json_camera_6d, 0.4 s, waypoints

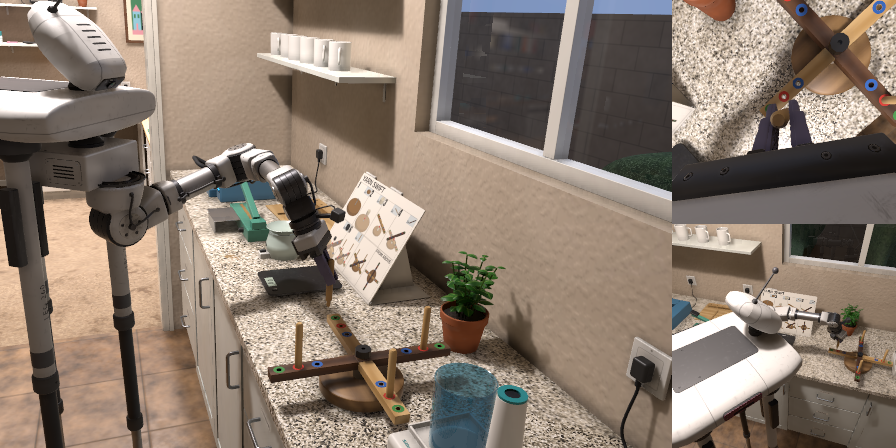R -11 120 1342, 40 89 21, -21 31 -93, 14. Base. Camera 1626, 4 -94 -33
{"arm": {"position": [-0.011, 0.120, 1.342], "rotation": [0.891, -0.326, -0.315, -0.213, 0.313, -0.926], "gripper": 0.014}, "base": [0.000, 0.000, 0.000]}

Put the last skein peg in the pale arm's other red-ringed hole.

{"arm": {"position": [-0.008, 0.136, 1.350], "rotation": [0.893, -0.328, -0.308, -0.205, 0.314, -0.927], "gripper": 0.000}, "base": [0.000, 0.000, 0.000]}
